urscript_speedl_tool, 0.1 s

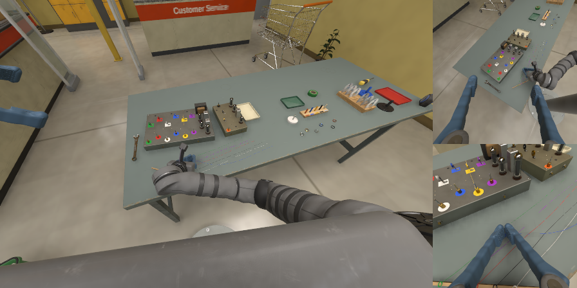R -120 600 361, 13 67 73, 99 -4 -14, 1. L -371 166 240, 36 73 58, 66 24 -71, 124. Camera 618, 0 80 60, 100 0 0

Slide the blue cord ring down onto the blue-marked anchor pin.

speedl(in_tool([0.000, 0.000, 0.000, 0.00, 0.00, 0.00]), a=5) # right
rq_move(250) # right
speedl(in_tool([0.000, 0.000, 0.000, 0.00, 0.00, 0.00]), a=5) # left
rq_move(0) # left
